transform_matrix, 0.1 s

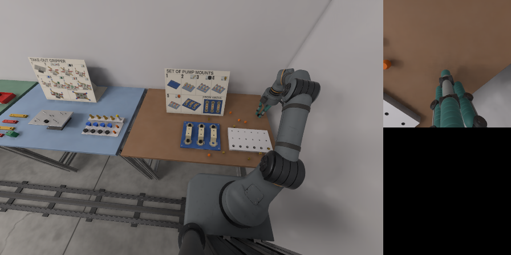R 631 -253 891, 1 0 -100, 100 -1 1, 21. Base. Head 5 56. Camera 12 175 1585, 56 5 -83, 9 -100 0
matrix: 0.009 1.000 0.008 0.631 1.000 -0.009 0.002 -0.253 0.002 0.008 -1.000 0.891; gripper: 0.021
base: 0.000 0.000 0.000
head: 0.086 0.977

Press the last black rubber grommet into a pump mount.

matrix: 0.008 1.000 0.006 0.605 1.000 -0.008 0.003 -0.218 0.003 0.006 -1.000 0.912
